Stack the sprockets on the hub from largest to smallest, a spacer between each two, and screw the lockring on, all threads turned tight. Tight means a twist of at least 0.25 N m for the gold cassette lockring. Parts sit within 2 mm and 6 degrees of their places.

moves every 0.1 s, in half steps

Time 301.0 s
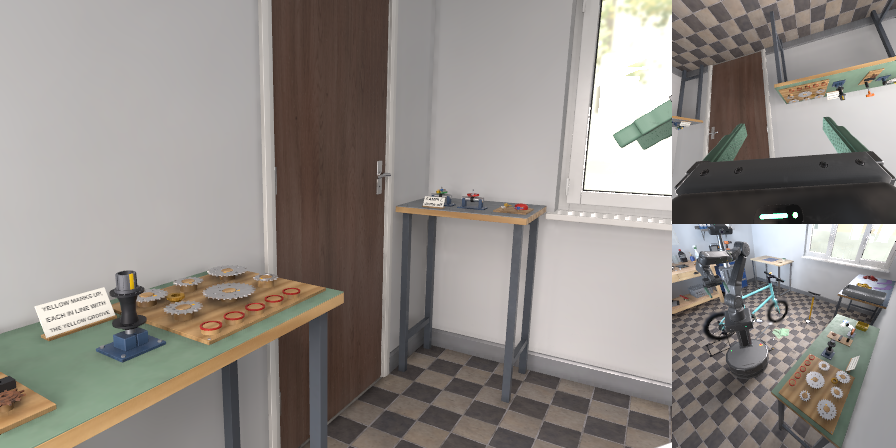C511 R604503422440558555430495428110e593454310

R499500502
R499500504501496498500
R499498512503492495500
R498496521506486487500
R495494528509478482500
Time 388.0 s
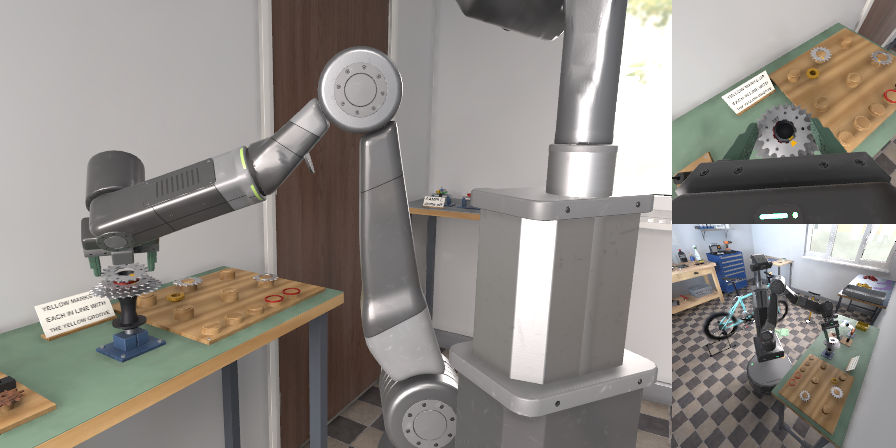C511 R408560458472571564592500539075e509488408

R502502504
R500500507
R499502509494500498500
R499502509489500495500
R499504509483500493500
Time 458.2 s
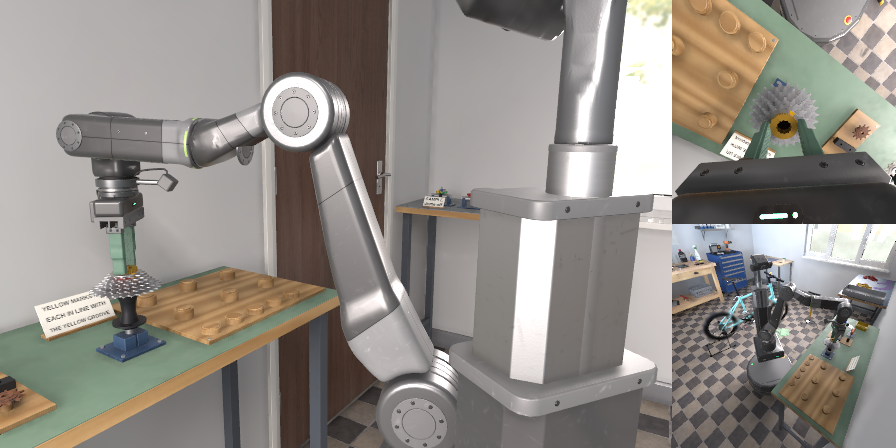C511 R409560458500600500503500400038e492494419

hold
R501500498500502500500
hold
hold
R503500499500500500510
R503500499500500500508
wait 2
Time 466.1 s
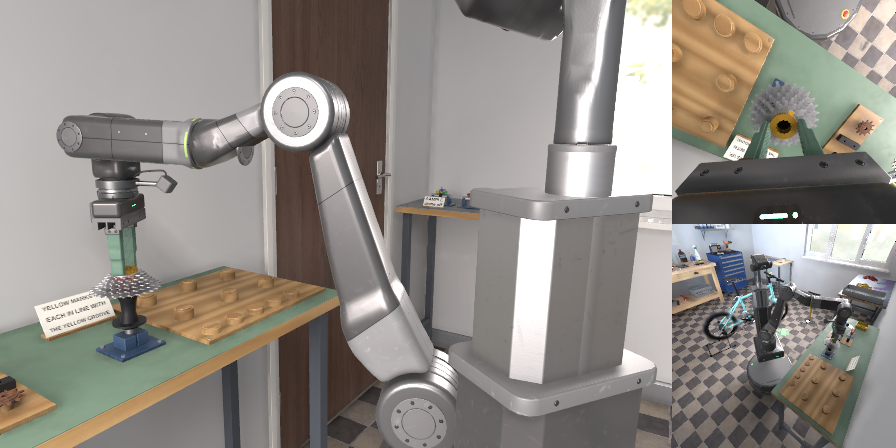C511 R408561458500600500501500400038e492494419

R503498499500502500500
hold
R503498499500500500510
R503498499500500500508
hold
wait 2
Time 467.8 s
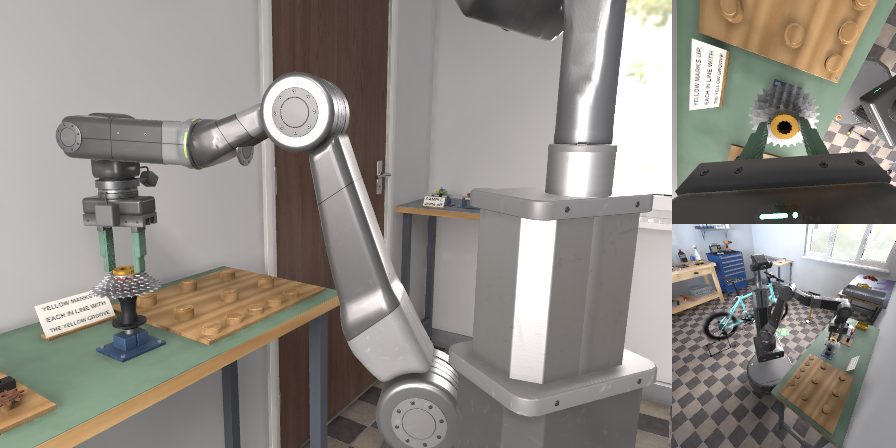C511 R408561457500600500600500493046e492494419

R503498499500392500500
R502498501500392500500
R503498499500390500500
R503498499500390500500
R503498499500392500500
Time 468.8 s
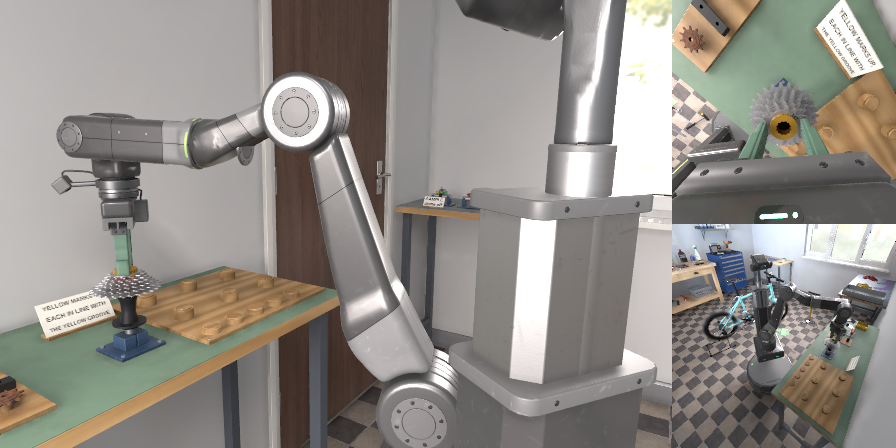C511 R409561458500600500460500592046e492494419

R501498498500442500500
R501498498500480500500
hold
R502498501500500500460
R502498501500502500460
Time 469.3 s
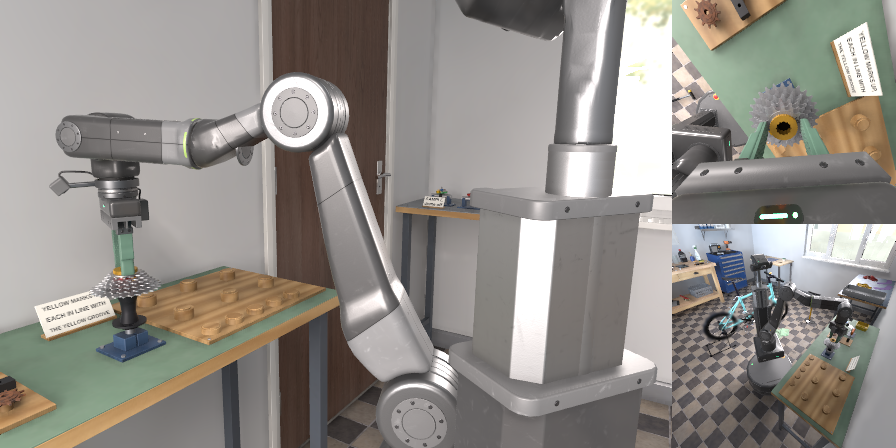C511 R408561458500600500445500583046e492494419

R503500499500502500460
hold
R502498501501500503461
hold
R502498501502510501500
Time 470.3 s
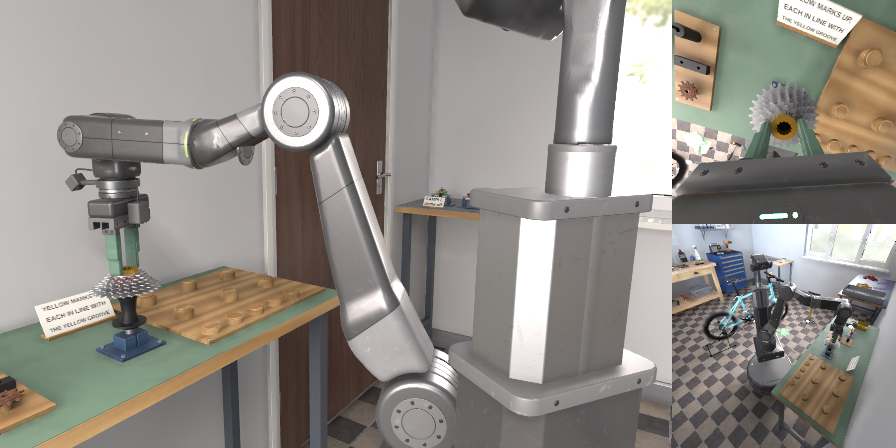C511 R409561458500600500527500596038e492494419

R503498499500604500500
R503498499500604500500
R503498499500606500500
R501498498500606500500
R501498498500606500500
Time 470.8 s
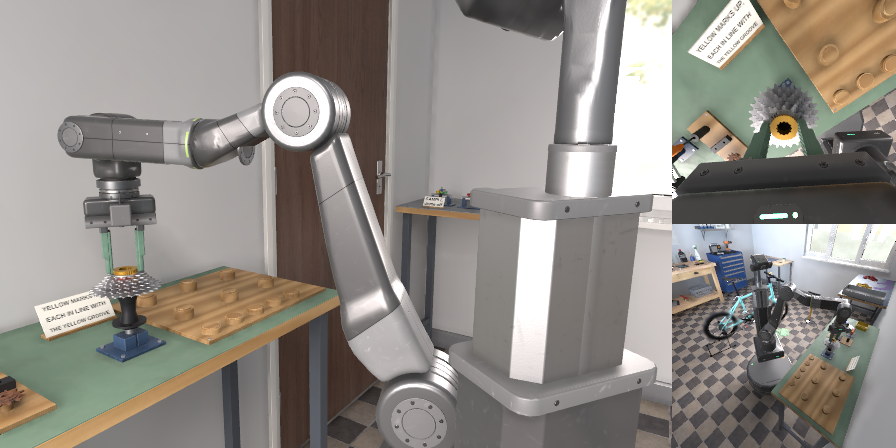C511 R409561458500600500595500530038e492494419

R501498498500606500500
R501498498500604500500
R500498500500606500500
R501498498500608500500
R501498498499608502500
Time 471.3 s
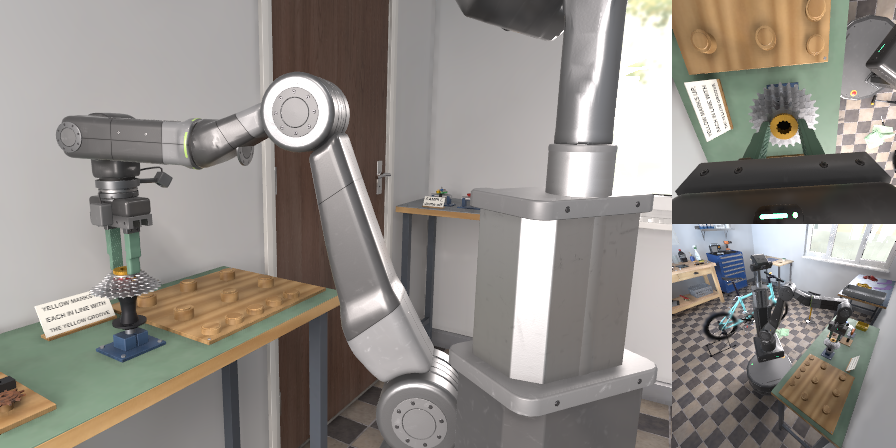C511 R409561457500600500578500437039e492494419

R500498500499608502500
R502498501500608500500
R502500501500602500500
R503500499500574500500
R503498499500544500500
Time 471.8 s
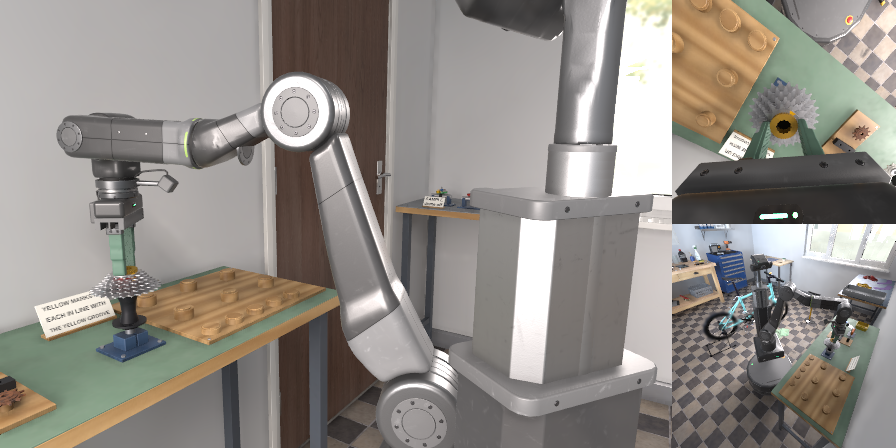C511 R409561458500600500506500400039e492494419

R503498499500522500500
hold
hold
R503498499500502500513
hold
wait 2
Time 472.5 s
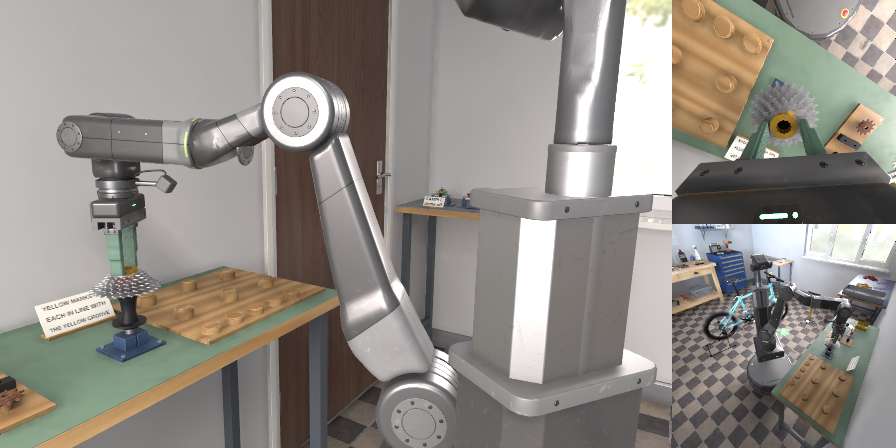C511 R409561458500600500500500400052e492494419

hold
hold
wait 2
R503480499502498501500
R504460501503494502500
R509452497506484506500
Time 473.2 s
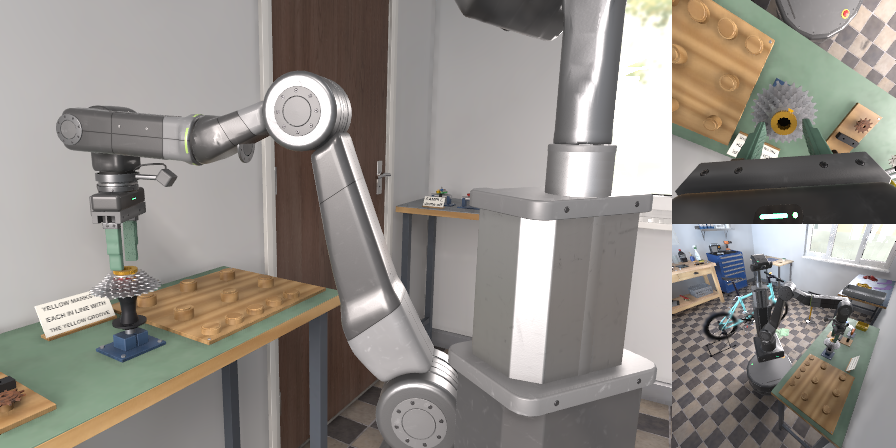C511 R409557458499600501502501400052e493493418

R515458496509474511500
R518468495513470513500
R516480494514468514500
R516484494513468513500
R518484495513468513500
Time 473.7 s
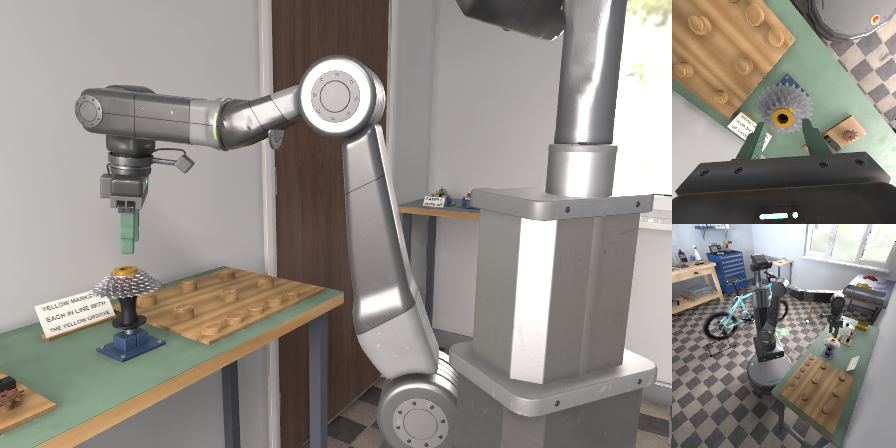C511 R413549456486599510528514405052e506489414

R515484496513468513500
R516484494513468513500
R516484494513468513500
R516484494514468514500
R516484494513470513500
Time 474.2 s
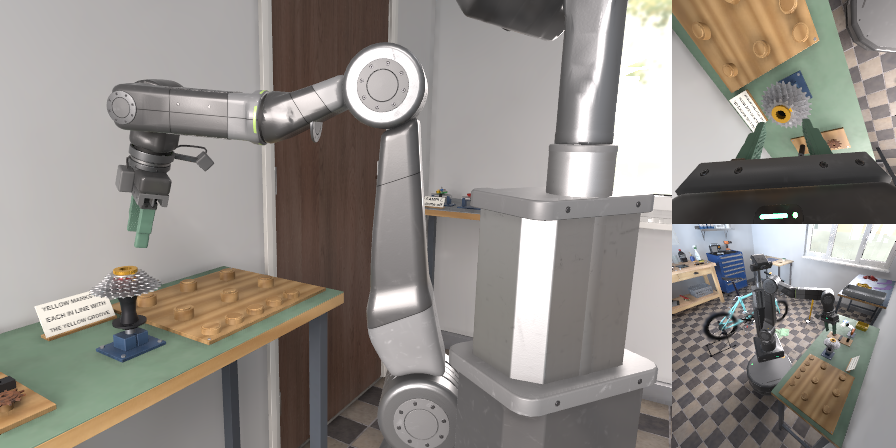C511 R416545455469594515553530421052e520486411

R514486493512472511500
R511490495507480507500
R507494497504488505500
hold
R502498501
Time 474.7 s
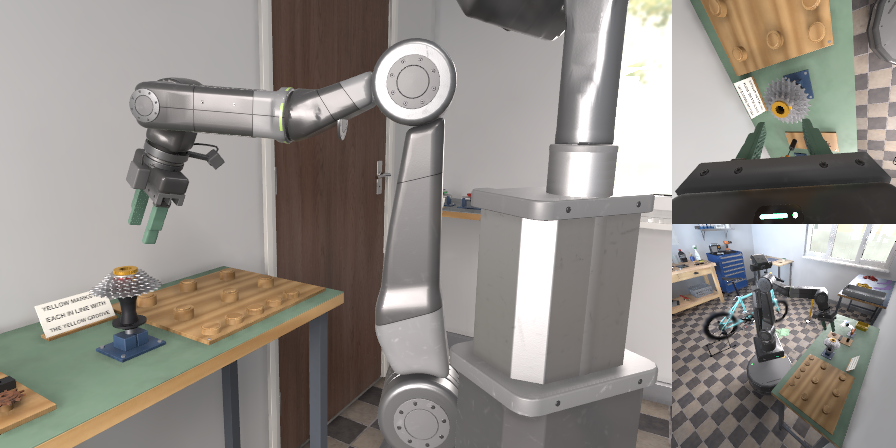C511 R419543453461591516563539433052e527485409

hold
hold
hold
hold
hold
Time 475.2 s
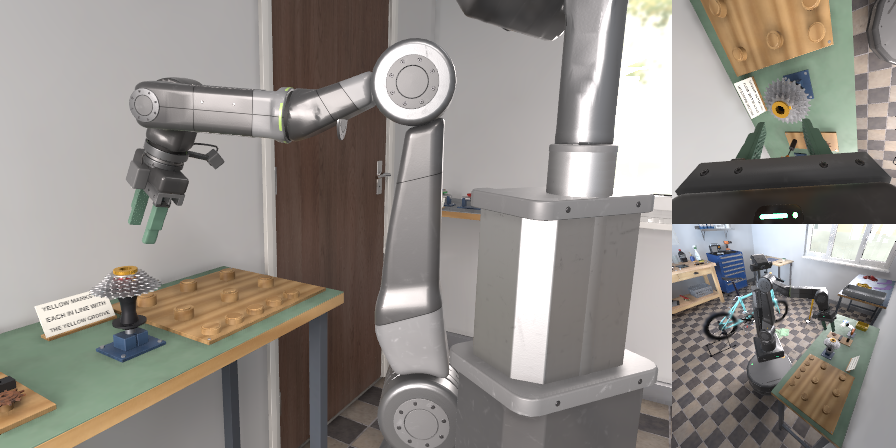C511 R418543454461591516563539432052e527485409

R502500501
hold
hold
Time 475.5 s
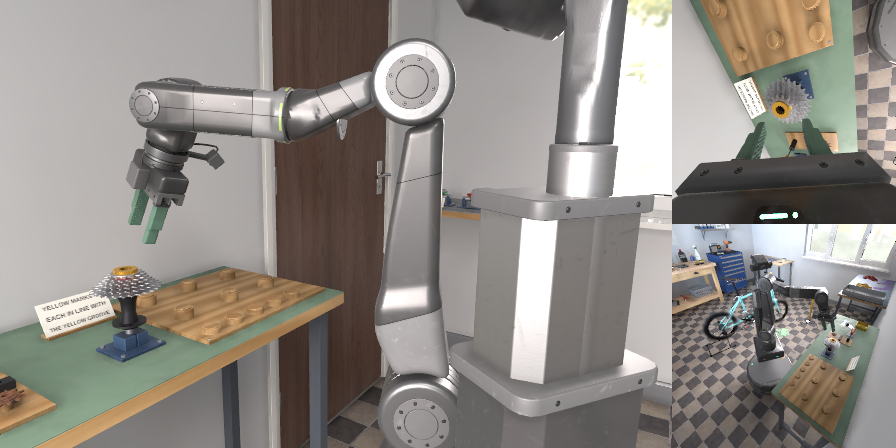C511 R418543454461591516563539432052e527485409

hold
hold
hold
hold
hold
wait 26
done
